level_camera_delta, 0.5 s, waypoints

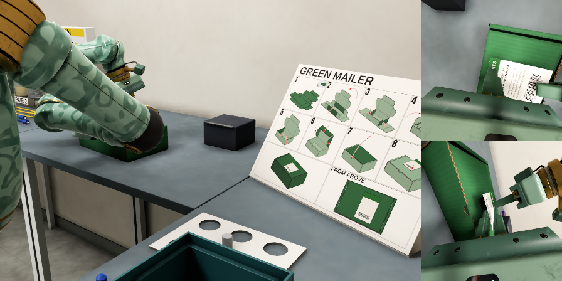R -279 293 1125, 45 30 84, 21 -95 23, 10. L -223 304 1199, 34 94 2, -64 24 -73, 0. Base. Camera 392, 0 30 95, 100 1 0

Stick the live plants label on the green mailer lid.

R526462450478500520520 L500503501500500500500 B500500500
